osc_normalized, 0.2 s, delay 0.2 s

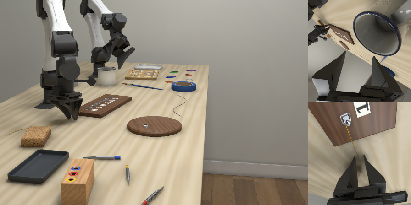R 226 -504 13, -1 -9 -100, 97 -26 1, 23. L 215 37 109, 33 -73 -60, 52 67 -52, 75. Camera 753 -1812 432, -18 95 -26, 98 19 1

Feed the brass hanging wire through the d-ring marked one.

[-0.019, 0.004, -0.001, 0.008, 0.013, 0.006, 0.96, 0.000, 0.000, 0.000, 0.000, 0.000, 0.000, -1.00]
